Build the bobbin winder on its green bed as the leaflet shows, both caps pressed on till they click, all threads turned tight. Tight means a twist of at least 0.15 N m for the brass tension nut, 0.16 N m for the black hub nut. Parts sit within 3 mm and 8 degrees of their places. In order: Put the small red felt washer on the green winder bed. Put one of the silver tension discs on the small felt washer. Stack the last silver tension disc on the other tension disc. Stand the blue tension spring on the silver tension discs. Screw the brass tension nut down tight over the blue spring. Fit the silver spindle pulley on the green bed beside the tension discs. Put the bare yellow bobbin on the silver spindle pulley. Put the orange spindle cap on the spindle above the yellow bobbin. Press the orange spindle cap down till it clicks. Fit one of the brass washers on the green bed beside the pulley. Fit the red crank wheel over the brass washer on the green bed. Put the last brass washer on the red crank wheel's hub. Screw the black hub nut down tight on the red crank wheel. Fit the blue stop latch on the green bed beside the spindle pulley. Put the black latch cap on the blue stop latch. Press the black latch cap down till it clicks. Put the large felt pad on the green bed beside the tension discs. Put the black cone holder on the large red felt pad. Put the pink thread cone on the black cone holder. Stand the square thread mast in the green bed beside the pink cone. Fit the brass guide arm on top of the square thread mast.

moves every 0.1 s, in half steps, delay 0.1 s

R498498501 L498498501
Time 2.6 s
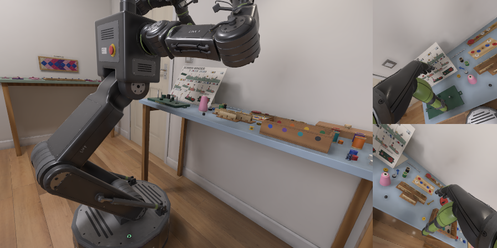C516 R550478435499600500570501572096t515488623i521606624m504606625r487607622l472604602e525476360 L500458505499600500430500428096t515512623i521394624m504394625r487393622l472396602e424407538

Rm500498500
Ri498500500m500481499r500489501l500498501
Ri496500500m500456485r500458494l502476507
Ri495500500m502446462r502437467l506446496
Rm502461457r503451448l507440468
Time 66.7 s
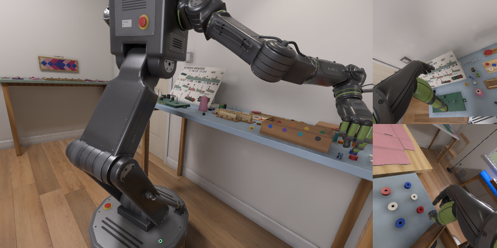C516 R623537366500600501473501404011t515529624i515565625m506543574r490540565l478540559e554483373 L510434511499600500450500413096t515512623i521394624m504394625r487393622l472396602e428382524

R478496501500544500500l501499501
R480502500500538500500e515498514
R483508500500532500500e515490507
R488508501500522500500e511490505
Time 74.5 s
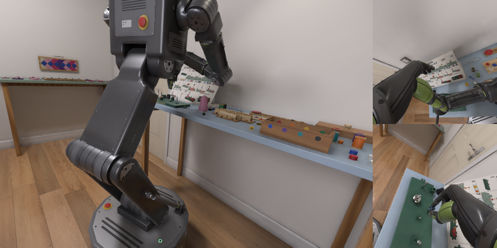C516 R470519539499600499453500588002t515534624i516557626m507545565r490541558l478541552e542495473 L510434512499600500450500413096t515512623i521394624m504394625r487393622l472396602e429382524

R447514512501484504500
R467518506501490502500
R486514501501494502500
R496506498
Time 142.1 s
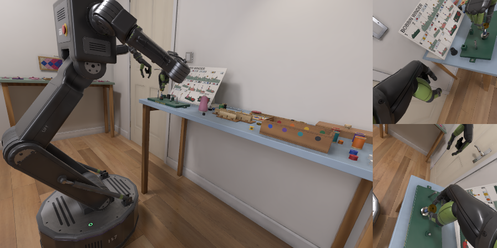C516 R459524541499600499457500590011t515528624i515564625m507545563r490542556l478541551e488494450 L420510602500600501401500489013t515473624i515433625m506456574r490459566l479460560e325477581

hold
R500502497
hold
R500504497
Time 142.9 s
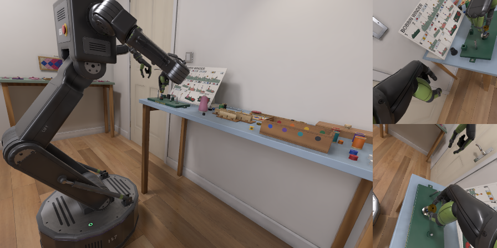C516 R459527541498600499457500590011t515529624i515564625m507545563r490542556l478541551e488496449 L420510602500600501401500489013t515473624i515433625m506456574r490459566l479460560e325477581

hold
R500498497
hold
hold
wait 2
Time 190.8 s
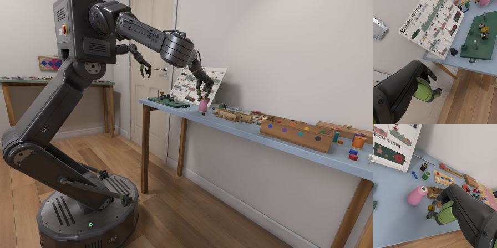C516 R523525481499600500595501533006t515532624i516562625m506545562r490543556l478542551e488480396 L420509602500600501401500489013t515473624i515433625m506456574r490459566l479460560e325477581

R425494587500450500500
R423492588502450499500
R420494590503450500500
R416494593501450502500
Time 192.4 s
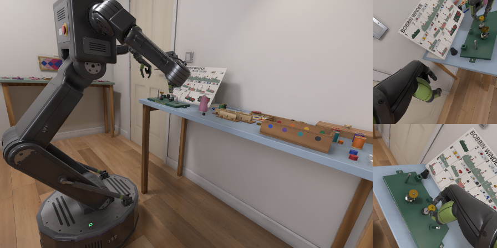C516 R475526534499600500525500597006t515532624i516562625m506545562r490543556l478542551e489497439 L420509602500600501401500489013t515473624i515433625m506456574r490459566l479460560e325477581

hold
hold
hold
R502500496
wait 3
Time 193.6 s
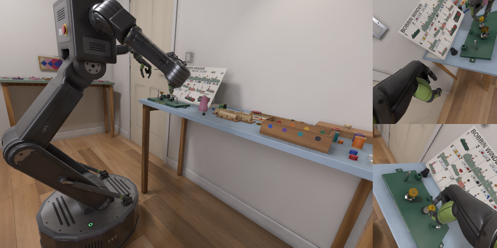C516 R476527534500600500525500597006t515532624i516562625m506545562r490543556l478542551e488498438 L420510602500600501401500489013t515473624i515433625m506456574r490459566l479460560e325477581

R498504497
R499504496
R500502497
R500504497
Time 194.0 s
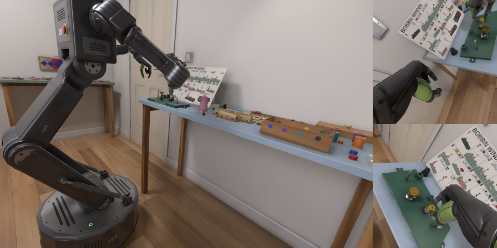C516 R476529534500600500525500597006t515532624i516562625m506545562r490543556l478542551e488498438 L420510602500600501401500489013t515473624i515433625m506456574r490459566l479460560e325477581

R499506498
R499508498
R499508498
R500508497
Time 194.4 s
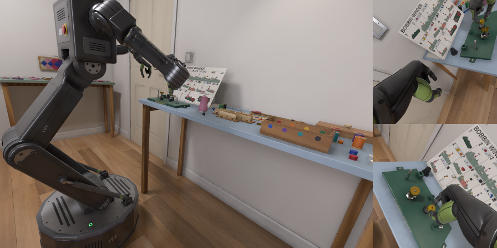C516 R475530534499600500525500597006t515532624i516562625m506545562r490543556l478542551e488499437 L420510602500600501401500489013t515473624i515433625m506456574r490459566l479460560e325477581

R500510497
R500510497t503510497i501490497
R499508498
R499506498
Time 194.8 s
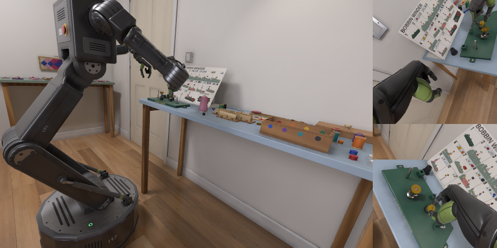C516 R476533534500600500525500597006t516532624i516562625m506545562r490543556l478542551e487500437 L420510602500600501401500489013t515473624i515433625m506456574r490459566l479460560e325477581

hold
hold
Rt501507498i501493498 L499486498
Rt500502499i500498499 L496472495
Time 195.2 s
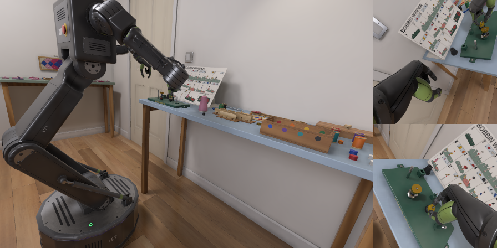C516 R476533534499600500525500597006t517532624i516562625m506545562r490543556l478542551e487500437 L420509602500600501401500489013t515473624i515433625m506456574r490459566l479460560e325477581

Rt500499500i500501500 L489460488
R500494497t500497500i500503500 L481454477
R500482497t500495500i500505500 L473458470
R502468496t500496500 L473466470
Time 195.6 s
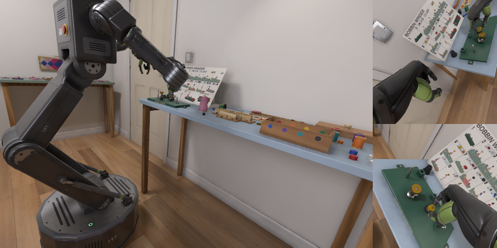C516 R476533534499600500525500597010t517530624i516564625m506545562r490543556l478542551e487500437 L417501599500600501401501489013t515473624i515433625m506456574r490459566l479460560e323474582

R515462477m500499504r500498504l500499503 L478484476
R535464453500502500500t499498500i500502500m500499506r500499503 L487500485
R553470427m500500507r500498507l501498506 L496506491
R566480407501504502500m500500506
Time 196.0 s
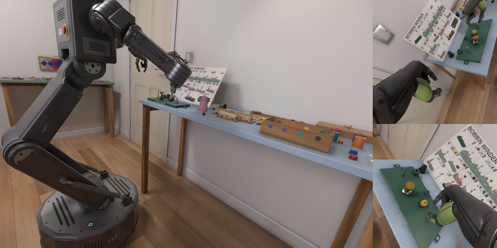C516 R481525527500600500526500597015t516526624i515568625m506544567r490542559l478541554e490496432 L413499595500600501401500489013t515473624i515433625m506456574r490459566l479460560e318472580

R575486396m500500502r500500504l500500503 L499500496
R577488392500504500500m500500502r500500502l500500502
R576488393500504500500m500500502r500500502
R576488393500506500500
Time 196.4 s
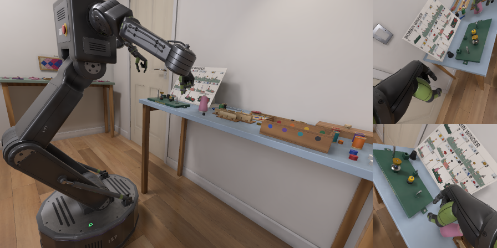C516 R497523505500600501528500596016t516525624i516569625m506544571r490541564l478539558e491486409 L413500595500600501401500489013t515473624i515433625m506456574r490459566l479460560e317472580

R577488392m500500502l501500501
R576488393498504501500
R576488393501506502500
R577488392500506500500
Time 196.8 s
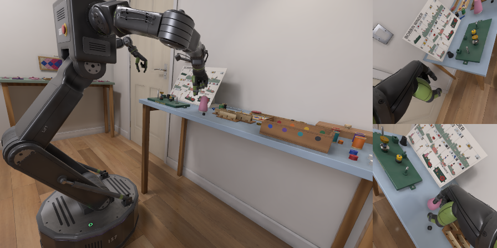C516 R515521482499600501532500595016t516525624i516569625m507543574r490541565l479539559e487468388 L413499595500600501401500489013t515473624i515433625m506456574r490459566l479460560e318472580

R576488390500506500500
R575488392
R575488392500504500500
R573488393498506501500
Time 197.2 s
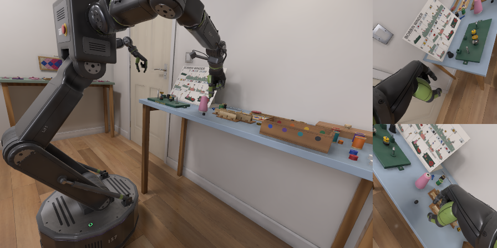C516 R532518459499600501535499594016t516525624i516569625m507543574r490541566l479539560e482449379 L413499595500600501401500489013t515473624i515433625m506456574r490459566l479460560e318472580

R573488393
R572488396500504500500
R567490402500504500500
R559494411
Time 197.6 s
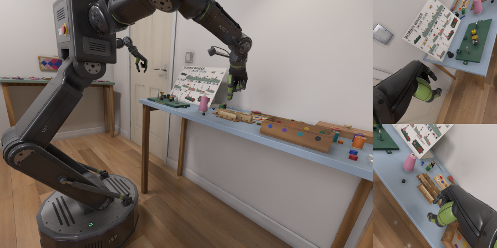C516 R549516436499600502539499592016t516525624i516569625m507543574r490541566l479539560e480445377 L413499595500600501401500489013t515473624i515433625m506456574r490459566l479460560e318472580

R549498425499502498500
R541502441
R527508458498502501500
R515512477
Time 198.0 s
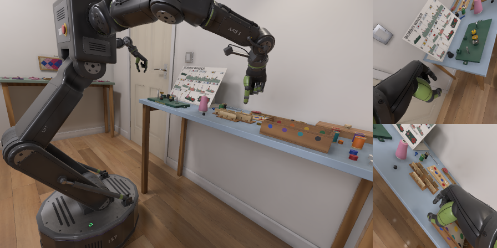C516 R560517421499600502540498592016t516525624i516569625m507543574r490541566l479539560e483452380 L413499594500600501401500489013t515473624i515433625m506456574r490459566l479460560e318472580

R505510489
R500504497
hold
hold
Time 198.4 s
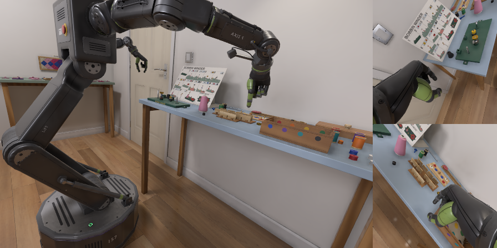C516 R562519419498600502540499592016t516525624i516569625m507543574r490541566l479539560e484456381 L413499595500600501401500489013t515473624i515433625m506456574r490459566l479460560e318472580

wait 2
R496496501
R494496502
R494496502
hold
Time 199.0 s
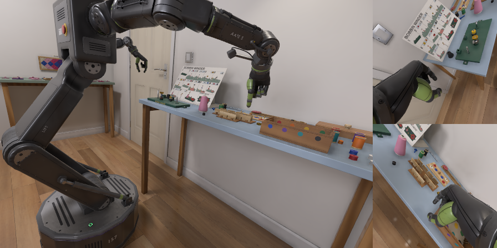C516 R562519419498600502540499592016t516525624i516569625m507543574r490541566l479539560e484456381 L413499595500600501401500489013t515473624i515433625m506456574r490459566l479460560e318472580

hold
R497496500
hold
B503496500
B508488500
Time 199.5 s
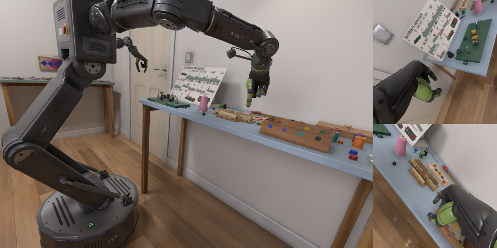C516 R562519419498600502540499592016t516525624i516569625m507543574r490541566l479539560e484455381 L413499595500600501401500489013t515473624i515433625m506456574r490459566l479460560e318472580

B514479500
B520470500
B526463499
B530457499
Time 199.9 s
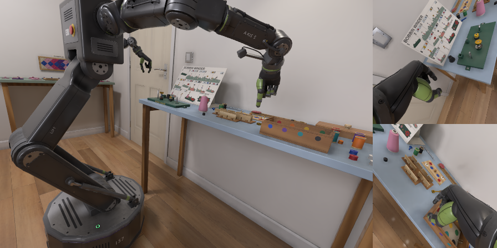C516 R573518417499600502540499591016t516525624i516569625m507543574r490541566l479539560e494455380 L425499592501600501401501489013t515473624i515433625m506456574r490459566l479460560e328472579

B533452499
B535449500
B536447500
B537445499
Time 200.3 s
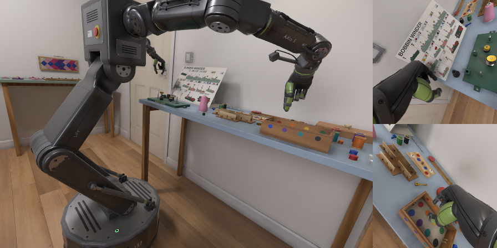C516 R600519413498600502540499591016t516525624i516569625m507543574r490541566l479539560e518455375 L451499588500600501401500490013t515473624i515433625m506456574r490459566l479460560e353472575

B537445499
B536447500
B534451500
B531455499
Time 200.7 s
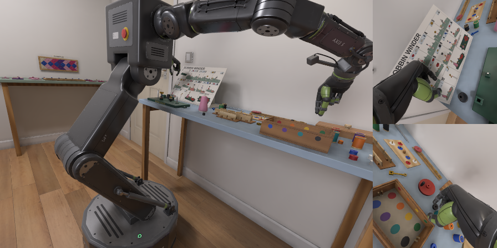C516 R628520407498600502541499591016t516525624i516569625m507543574r490541566l479539560e547455370 L480499583500600501401500490013t515473624i515433625m506456574r490459566l479460560e381472570

B527461499
B522468500
B517475500
B512483500
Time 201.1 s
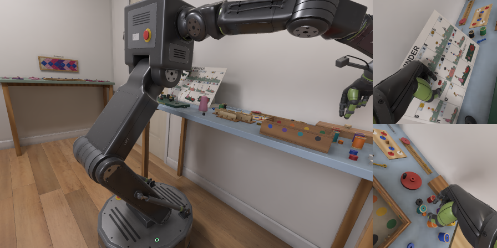C516 R648519404498600502541499591016t516525624i516569625m507543574r490541566l479539560e567455366 L500499580500600501401500490013t515473624i515433625m506456574r490459566l479460560e402472566

B506492500
hold
hold
hold
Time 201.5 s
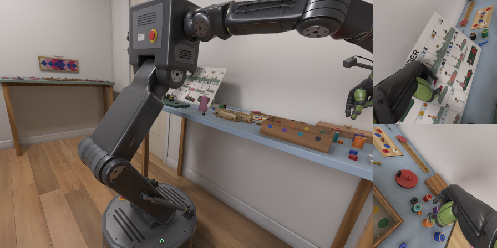C516 R651519404498600502541499591016t516525624i516569625m507543574r490541566l479539560e573454365 L504499579500600501401500490013t515473624i515433625m506456574r490459566l479460560e407472565

hold
hold
hold
hold
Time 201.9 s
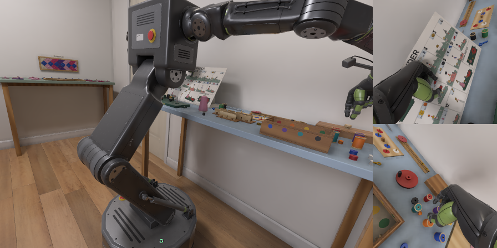C516 R651519404498600502541499591016t516525624i516569625m507543574r490541566l479539560e573456366 L503499579500600501401500490013t515473624i515433625m506456574r490459566l479460560e408472566

hold
hold
R497492500t499501500i499499500
R499496498i500498500
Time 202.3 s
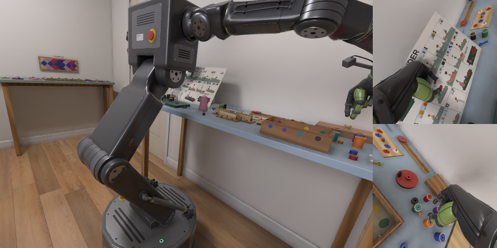C516 R651519404498600502541499591016t516525624i516569625m507543574r490541566l479539560e573455366 L503499579500600501401500490013t515473624i515433625m506456574r490459566l479460560e408472566

R497526500t500506499i501494499m500500498r500500499l500500498
R497560500t500500501i500499500m500500501r500499501l500499500
R497572500t500504499i500496499m499500500r500500499l500500499
R497568500500500497500t500499500i499501500m500500501r500500501l500500501
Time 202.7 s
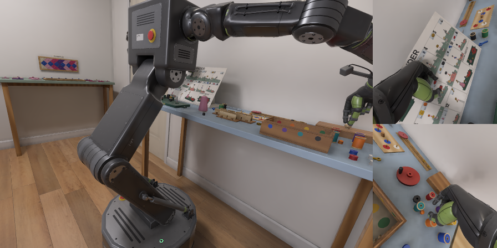C516 R651527403498600502541499591012t515528624i516566625m507543573r490540566l479539559e574458367 L503499579500600501401500490013t515473624i515433625m506456574r490459566l479460560e408472566

R497554500t500504499i500496499m500500499r500500499l500501500
R497536500t500499500i500501500m500500501r500500501
R497518500t500504500i500497500m500500499r500500499l501500499
R498506501t501507499i501493499m500500497r500500497l501500497
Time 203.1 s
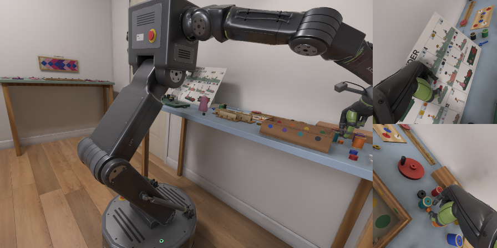C516 R651539403499600502541498591009t515530623i516564624m506543574r490540565l478540559e575465369 L503499579500600501401500490013t515473624i515433625m506456574r490459566l479460560e408472566

Rt501509498i501492498
Rt499495501i499505501m500500502r500500502l500500502
Rm500500502r500500502l500500502
Rt499492502i499507502m500500502r500500502
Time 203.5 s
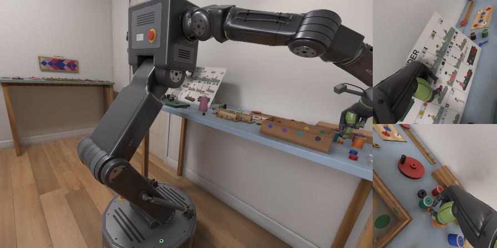C516 R651539403499600502541498591005t515533623i516562624m506543572r490540564l479539558e575466370 L503499579500600501401500490013t515473624i515433625m506456574r490459566l479460560e408472566

Rm500500501r500500501l500500501
hold
R497498500
R497506500
R496512501
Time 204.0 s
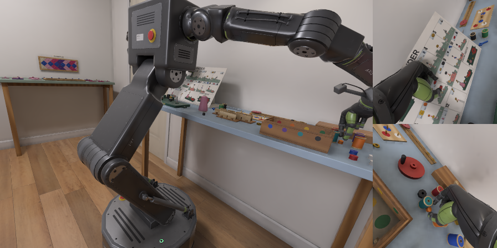C516 R651540403499600502541498591012t515527625i515566626m507543574r490540566l478539559e575466370 L503499579500600501401500490013t515473624i515433625m506456574r490459566l479460560e408472566

R496514501
R497514500
R497510500
R497504500
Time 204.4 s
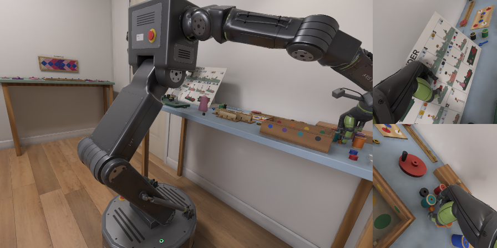C516 R651543403499600502541498591012t515527625i515566626m507543574r490540566l478539560e575468371 L503499579500600501401500490013t515473624i515433625m506456574r490459566l479460560e408472566

hold
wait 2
Rt500506500i500495500
R499496498
Rt500506500i500494500
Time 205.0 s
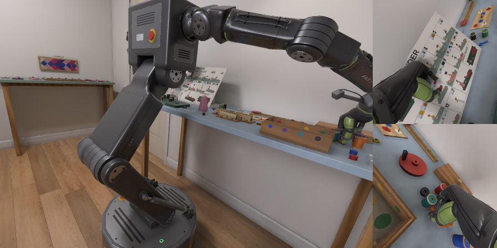C516 R651544403499600502541498591011t515529625i515565626m507543574r490540566l478539560e575469371 L503499579500600501401500490013t515473624i515433625m506456574r490459566l479460560e408472566

Rt500505500i500494500
Rt500505500i501494500
Rt501504498i501495498
R497498500t501509496i502491496m500500498r500500497l501500498
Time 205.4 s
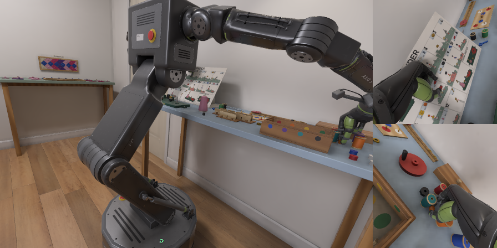C516 R651544403499600502541498591003t515534625i515560626m507543574r490540566l478539560e575469371 L503499579500600501401500490013t515473624i515433625m506456574r490459566l479460560e408472566

Rt502514495i502487495m500500497
Ri502488496m500500497r500500497l501500497
Rt501513496m500500497r500500497
Rt501512496m500500497l501500498
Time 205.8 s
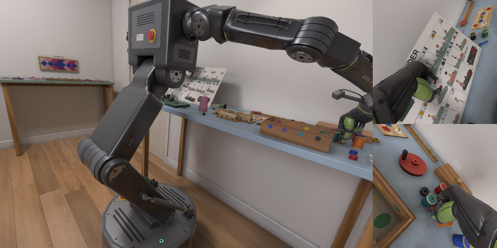C516 R651544403499600502541498591002t515534624i516559625m507543572r490540563l479539558e575469371 L503499579500600501401500490013t515473624i515433625m506456574r490459566l479460560e408472566

Rm500500497r500500497l500500498
hold
R497488500m500500497r500501497l500500498
R499474498
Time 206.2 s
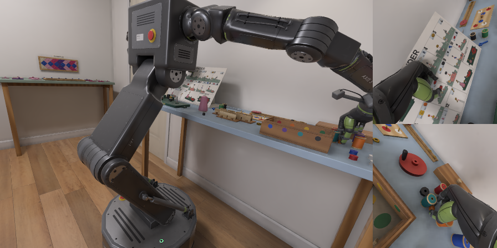C516 R651544403499600502541498591002t515535624i516559625m507544568r490540560l479539555e575469371 L503499579500600501401500490013t515473624i515433625m506456574r490459566l479460560e408472566

R499452498m500500497r500501498l500501498
R497432500
R489418505500498500500
R476410522500494500500t502512497m500501498r500501499l500501499
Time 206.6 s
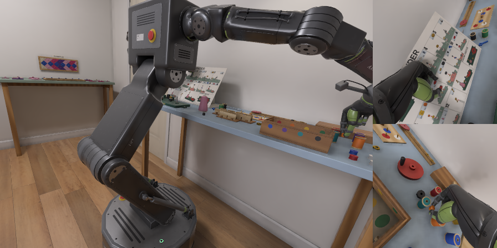C516 R651535403499600502541498591002t515535624i516559625m507544564r490541557l478540552e574463368 L503499579500600501401500490013t515473624i515433625m506456574r490459566l479460560e408472566

R457422546500490500500
R433452571500488500500
R415480587500484500500t502512496r499501499l500501499
R409492593500482500500
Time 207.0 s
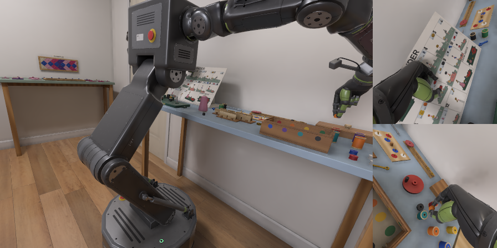C516 R642520412499600501535499594002t515535624i516559625m507545563r490542557l478541551e570448363 L503499579500600501401500490013t515473624i515433625m506456574r490459566l479460560e408472566

R409496593501482502500
R408496591503480500500
R409496589502480499500
R406498588500480500500
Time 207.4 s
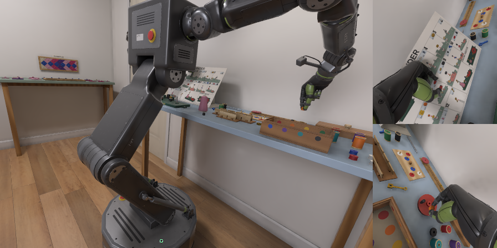C516 R622519432499600501521499598002t515535624i516560625m507545563r490543556l478542551e568441362 L503500579500600501401500490013t515473624i515433625m506456574r490459566l479460560e408472566

R403498588501480502500
R403498588501478502500
R403498585501478502500
R402498583503478500500
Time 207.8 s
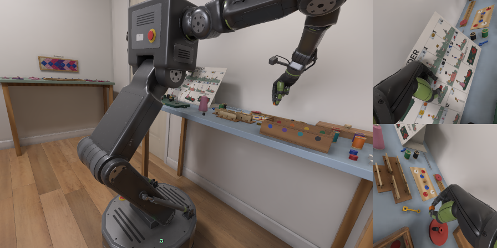C516 R601519451499600500506500600002t515535624i516560625m507545563r490543556l478542551e570445363 L503499580500600501401500490013t515473624i515433625m506456574r490459566l479460560e408472566

R401498582503478500500e520602528
R401498582500478500500e523612545
R401498582500478500500
R400498580500478500500
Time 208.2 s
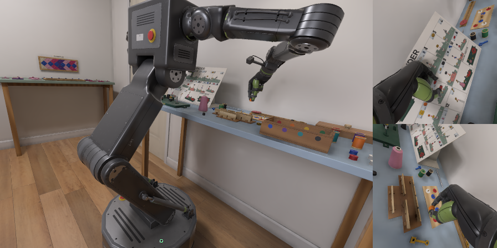C516 R580519468499600501489499599002t515535624i516560625m507545563r490543556l478542551e575466370 L503499579500600501401500490013t515473624i515433625m506456574r490459566l479460560e408472566

R396498578500478500500
R395496576500478500500
R395496574500478500500t503512496r500501500
R394498572501478502500
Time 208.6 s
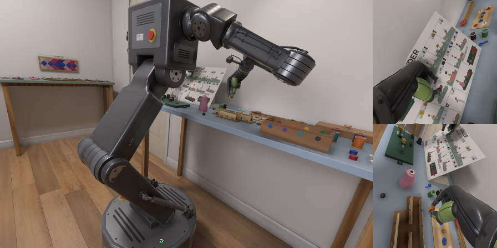C516 R557519485499600500473500596002t515535624i516560625m507545563r490543556l478542551e579487390 L503500580500600501401500490013t515473624i515433625m506456574r490459566l479460560e408472566

R393498570501478502500
R392498569500478500500
R393498567502478499500
R393498567502480499500
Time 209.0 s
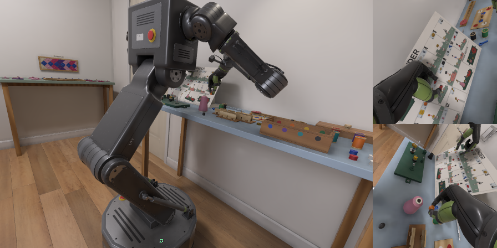C516 R537518499499600500459500591002t516535624i516560625m507545563r490543556l478542551e577499417 L503500580500600501401500490013t515473624i515433625m506456574r490459566l479460560e408472566

R392498566501480502500
R390498563501480502500
R390498560500480500500
R392498559502482499500
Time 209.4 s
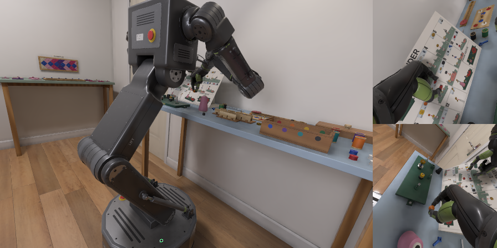C516 R510518516499600499443500582002t516535624i516560625m507545563r490543556l478542551e567503443 L503500580500600501401500490013t515473624i515433625m506456574r490459566l479460560e408472566

R397500555503484500500
R403504550501486502500
R417510543501488502500e453484561
R433514534503490500500e476470549
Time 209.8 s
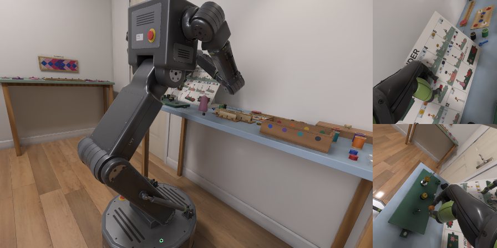C516 R487519528499600499433500574002t516535624i516560625m507545563r490543556l478542551e553502463 L503500580500600501401500490013t515473624i515433625m506456574r490459566l479460560e408472566

R455520523501492502500e493468535
R475524510501494502500e504474519
R491522501e510482507
R500512500e511486502
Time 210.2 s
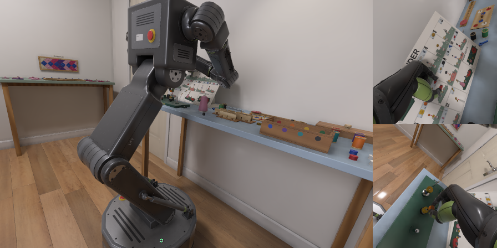C516 R476523534500600499428501570002t516535624i516560625m507545563r490543556l478542551e550496472 L503500580500600501401500490013t515473624i515433625m506456574r490459566l479460560e408472566

Re507490503
hold
hold
hold
